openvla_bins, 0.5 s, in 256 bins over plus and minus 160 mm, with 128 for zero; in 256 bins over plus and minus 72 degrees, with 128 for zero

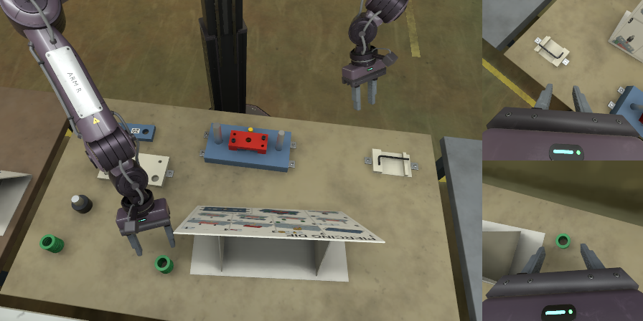R -210 209 789, 13 84 53, -97 22 -11, 70. L 357 -168 931, 22 80 55, -90 39 -20, 40. Base. Camera 902, -1 -47 -89

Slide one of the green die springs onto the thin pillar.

130 142 133 127 130 131 163 128 128 128 128 128 128 92 128 128 128
